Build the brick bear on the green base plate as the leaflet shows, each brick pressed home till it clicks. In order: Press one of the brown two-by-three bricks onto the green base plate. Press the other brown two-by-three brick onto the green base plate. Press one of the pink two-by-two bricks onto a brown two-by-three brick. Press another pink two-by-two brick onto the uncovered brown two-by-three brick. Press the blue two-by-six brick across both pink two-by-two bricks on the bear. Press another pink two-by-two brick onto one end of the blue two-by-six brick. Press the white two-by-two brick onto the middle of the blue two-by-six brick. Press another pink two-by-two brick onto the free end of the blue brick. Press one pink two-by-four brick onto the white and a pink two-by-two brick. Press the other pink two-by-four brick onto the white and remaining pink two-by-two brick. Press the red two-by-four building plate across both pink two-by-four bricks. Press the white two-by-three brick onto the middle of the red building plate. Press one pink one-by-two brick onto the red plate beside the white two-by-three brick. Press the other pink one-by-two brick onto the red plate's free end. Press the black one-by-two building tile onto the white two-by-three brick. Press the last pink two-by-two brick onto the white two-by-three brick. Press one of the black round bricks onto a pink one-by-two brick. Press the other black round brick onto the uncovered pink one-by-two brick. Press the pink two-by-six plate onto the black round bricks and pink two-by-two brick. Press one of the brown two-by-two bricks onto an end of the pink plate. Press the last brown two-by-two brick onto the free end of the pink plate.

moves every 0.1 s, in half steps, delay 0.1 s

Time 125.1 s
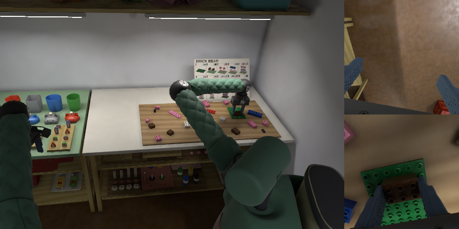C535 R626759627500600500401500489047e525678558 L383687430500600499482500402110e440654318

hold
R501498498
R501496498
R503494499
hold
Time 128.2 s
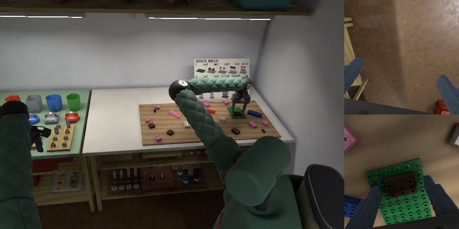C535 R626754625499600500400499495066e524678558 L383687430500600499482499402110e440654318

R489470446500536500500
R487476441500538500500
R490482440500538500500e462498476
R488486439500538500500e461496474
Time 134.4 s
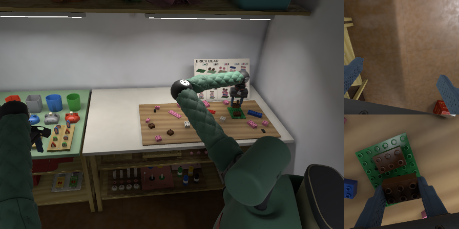C535 R624750638500600499400500500047e528678560 L383687430500600499482499402110e440654318

R504530517502488501500
R501524503
R501512496
hold
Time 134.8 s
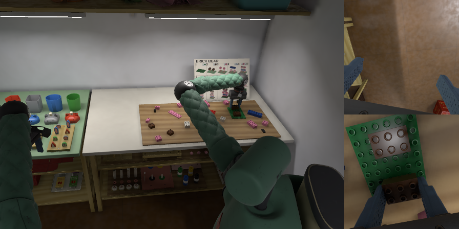C535 R625757643500600500401500489047e532681562 L383687430500600499482499402110e440654318

hold
R503498499
hold
R503500499
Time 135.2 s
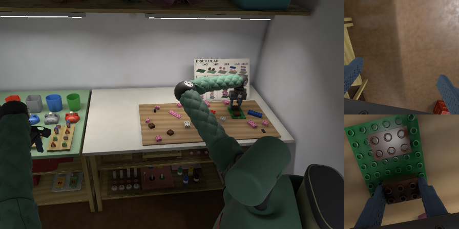C535 R625758643500600500401500490047e532681562 L383687430500600499482499402110e440654318

R503502499
R501504498
R501504498
hold
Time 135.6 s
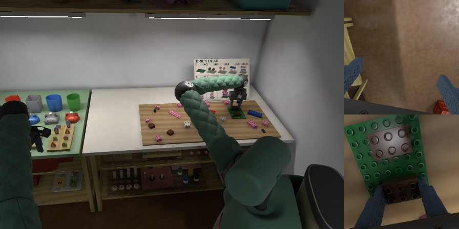C535 R625759643500600500401500490047e532681562 L383687430500600499482500402110e440654318

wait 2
R501500498
R501496498
R501496498501500498500
R499496497
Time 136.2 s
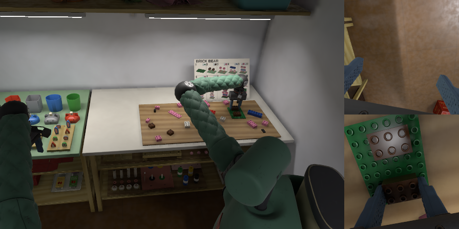C535 R625759643500600500401500490047e532681562 L383687430500600499482499402110e440654318

hold
R501500496
hold
R503502499
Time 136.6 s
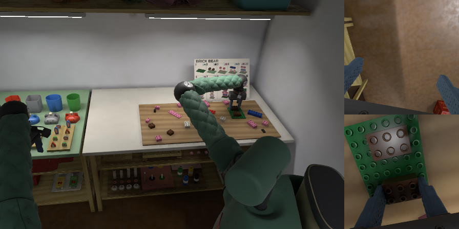C535 R625759643500600500401500490047e531682562 L383687430500600499482499402110e440654318

hold
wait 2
R501506498
R501510498
R501516498
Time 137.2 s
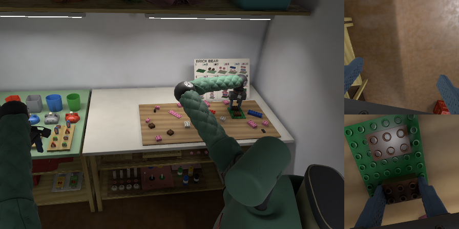C535 R625759643500600500401500490047e532682562 L383687430500600499482500402110e440654318

R501520498
R501520496
R501522496
R501524496
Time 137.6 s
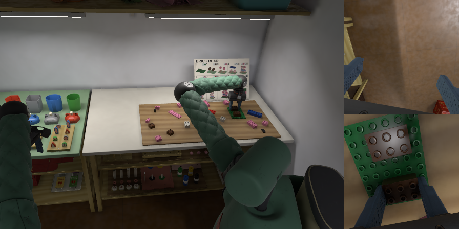C535 R625760643500600500401500490047e532682562 L383687430500600500482500402110e440654318

hold
hold
R501510498
R501500498498502499510
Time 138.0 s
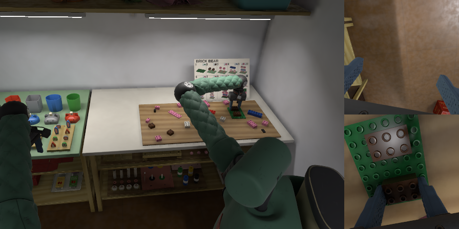C535 R625760643501600501401501490047e532683563 L383687430500600500482500402110e440654319

R501498498498500499509
R501498498500500500500
hold
R502492494
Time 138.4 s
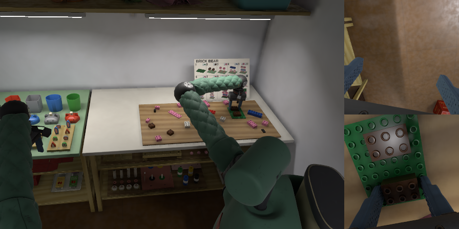C535 R624760643500600500401500490056e532683562 L383687430500600499482499402110e440654318

R503478497500498500500
R501460503500494500494e499488497
R491446518500484500500
R482440534500476500500
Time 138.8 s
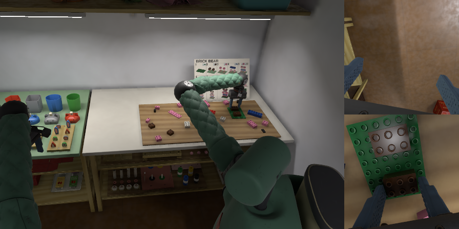C535 R624755644500600500401500487050e532681562 L383687430500600499482499402110e440654318

R472458558500470500500
R466486575500468500500
R465512570501472503500
R471524555501476503500
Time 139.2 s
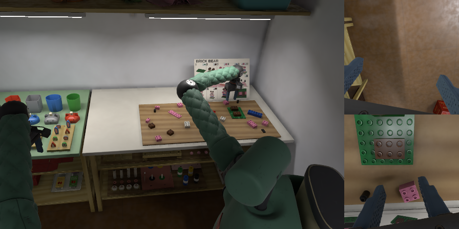C535 R617749657501600499406500465050e535679563 L383687430500600499482500402110e440654318

R485524533502484501500
R492520514502490501500
R499510502
hold
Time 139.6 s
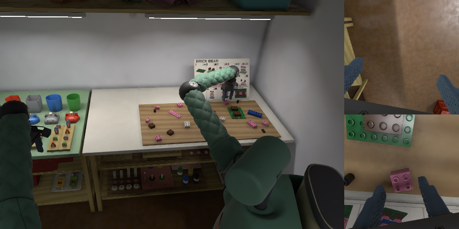C535 R614754664500600500411500455050e538682565 L383687430500600499482499402110e440654318

hold
hold
R501512498e503510503
R500526500e505514504
R502528501e505516504
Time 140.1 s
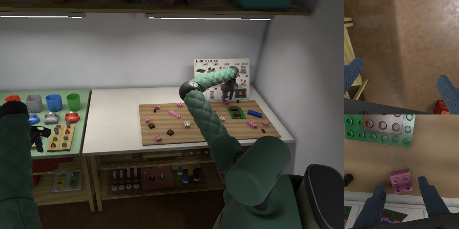C535 R614756664500600500410500455050e539683565 L383687430500600499482500402110e440654318

R503522499
R501510496
hold
hold
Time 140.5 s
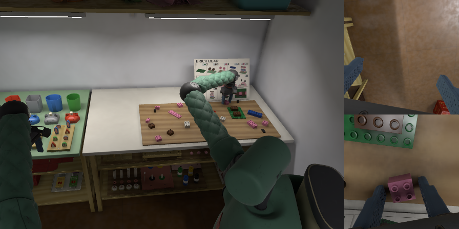C535 R614762664499600500410500455050e539684566 L383687430500600499482499402110e440654318

R501494498500500500460
R503496499500500500460
R503496499500500500460
R501496498500500500461
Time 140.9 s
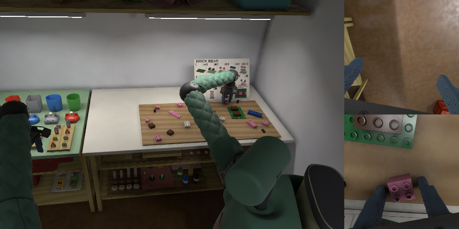C535 R614761664500600500410500455039e539684566 L383687430500600499482500402110e440654318

hold
hold
hold
hold
R503482497
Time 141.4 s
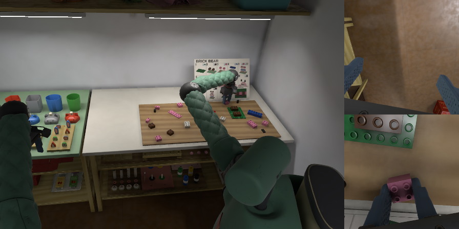C535 R614761664500600500410500455031e539684566 L383687430500600499482499402110e440654318

R504466495500502500500
R507446483500508500500
R511436468500514500500
R521440444500518500500e474478485
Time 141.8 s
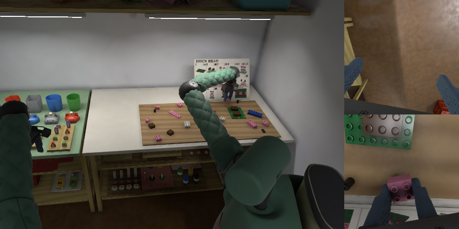C535 R615754662500600500409500459031e538682565 L383687430500600499482499402110e440654318

R529454423500522500500e468478483
R537472409500524500500e464486481
R538488405500522500500e464492481
R537502409498522499500
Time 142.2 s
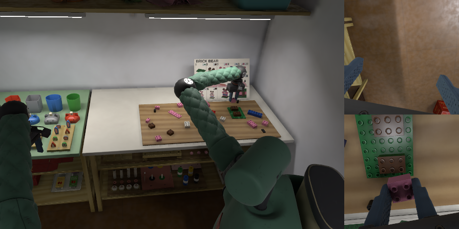C535 R621746646500600501403500474031e531676561 L383687430500600500482500402110e440654318

R534512415498522499500
R528520431498516499500
R519524452497512501500
R511522472
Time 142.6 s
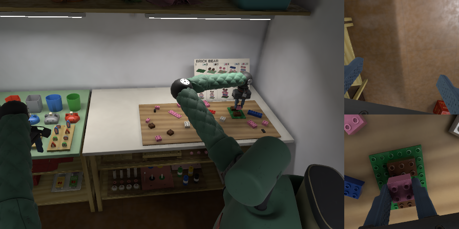C535 R627749630500600500401500488031e527676559 L383687430500600499482499402110e440654318

R506518490500502500500
R501510498
hold
hold
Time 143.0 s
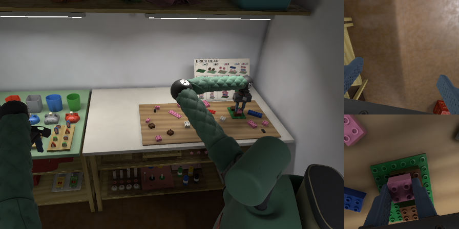C535 R628753628500600500401500490031e527677559 L383687430500600499482499402110e440654318

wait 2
R503498499
R503500497
R503502497
R501502498
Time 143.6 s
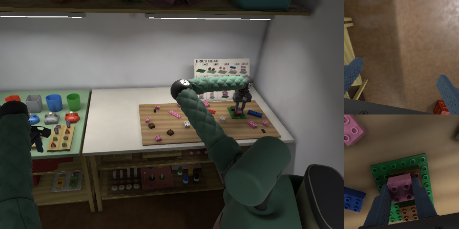C535 R628753628500600500401500490031e527677559 L383687430500600499482499402110e440654318

R501504498
R501504498
hold
hold
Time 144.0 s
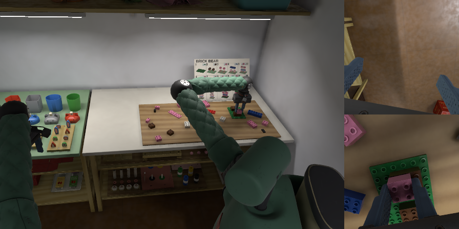C535 R628754628500600500401500490031e527678559 L383687430500600499482500402110e440654318

hold
R501506496
R501510496
R501512496
R501512498
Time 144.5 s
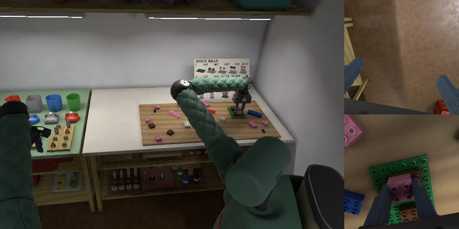C535 R628755628500600500401500490031e527678559 L383687430500600499482500402110e440654318

R501514496
R501518496
hold
hold
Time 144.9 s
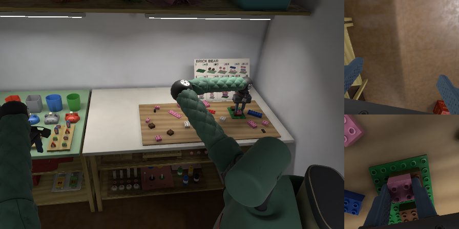C535 R628755628500600500401500490031e527678559 L383687430500600500482500402110e440654318

R501508498
R501500498500500500510
R501498498500500500509
hold
hold
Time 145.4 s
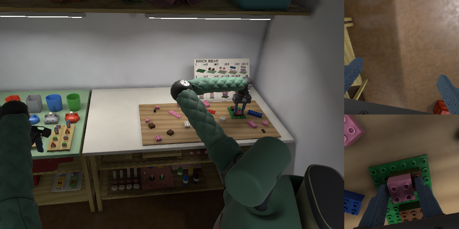C535 R628755628500600500401500490041e527678559 L383687430500600499482499402110e440654318

R501492496
R501480496
R499466497500500500510
R483452495500504500500
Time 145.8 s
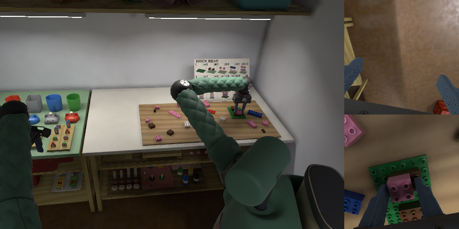C535 R628754628500600500401500490040e527678559 L383687430500600499482499402110e440654318

R462444493500508500500e464484477
R435450491500510500500e443486464
R412464488500512500500e431496457
R401480488500514500500e421502449
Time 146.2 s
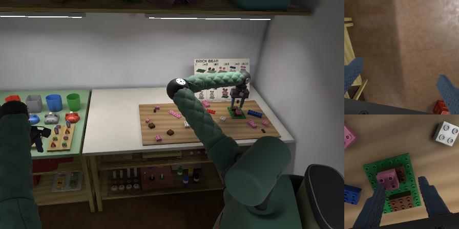C535 R620744627500600500400500494050e520674554 L383687430500600499482499402110e440654318

R399490487500514500500e424506448
R398498487499514502500e427510447
R399504487499512502500e432514449
R399510487500512500500e433518447
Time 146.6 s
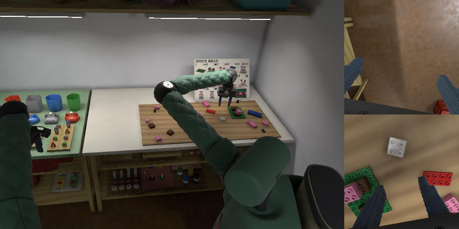C535 R598742624500600500400500505050e504674543 L383687430500600499482499402110e440654318

R402516486500514500500e436520446
R403522489500514500500
R414526489500512500500
R430530491499510502500
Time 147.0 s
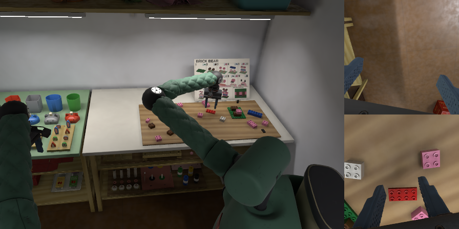C535 R576746622500600500401500515050e491676532 L383687430500600499482499402110e440653318

R447532492499508502500
R474528496500506500500
R488522497
R499510497
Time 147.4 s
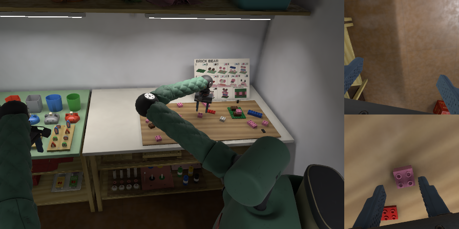C535 R564753621500600500402500521050e485681526 L383687430500600499482499402110e440653318

hold
hold
hold
hold
hold
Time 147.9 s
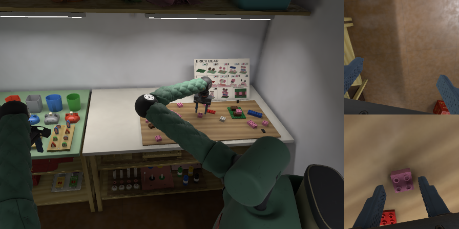C535 R564755620500600500402500521050e484682526 L383687430500600499482499402110e440653318

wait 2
R501510498
R500524500502502501500
R500528500
R500522500
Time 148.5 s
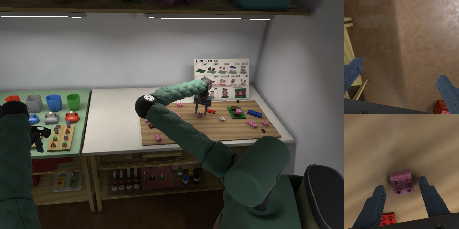C535 R564758621500600500402500522050e484683526 L383687430500600499482500402110e440653318

R501510498e498508499
hold
hold
R501494498500500500460
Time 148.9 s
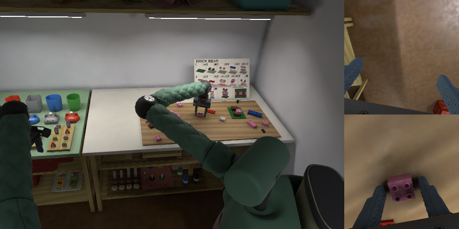C535 R564761621500600500402500522050e485684527 L383687430500600499482499402110e440653318

R501496498500500500460
R501496498500500500460
R501496498500500500461
hold
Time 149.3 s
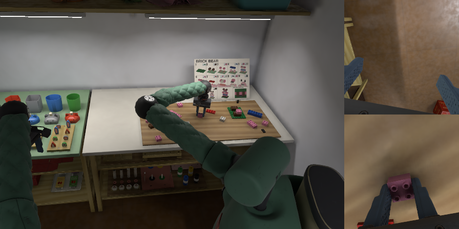C535 R564761621500600500402500522031e484684526 L383687430500600499482499402110e440653318

hold
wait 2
R503480499
R506462500
R524444505500494500500
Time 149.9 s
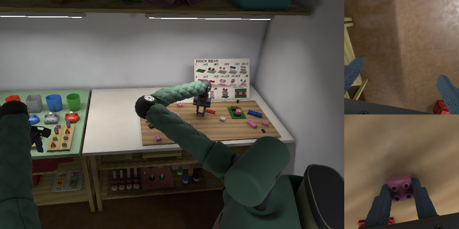C535 R564759621500600500402500522031e484684526 L383687430500600499482499402110e440653318

R545436512500490500500
R569442521499488502500
R589452530500488500500
R599468533500486500500e561490557
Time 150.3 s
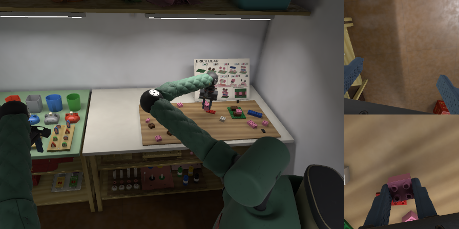C535 R575747625500600500401500515031e490678532 L383687430500600500482500402110e440653318

R599474533500486500500e566488557
R603480533502486501500
R603488533502486501500
R602494535501486498500
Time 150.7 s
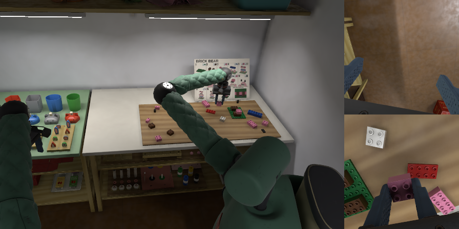C535 R599743633499600500400499503031e510675548 L383687430500600499482500402110e440653318

R602500535501486498500
R597508533502488501500
R592516528502488501500
R575526522502488501500e561516535
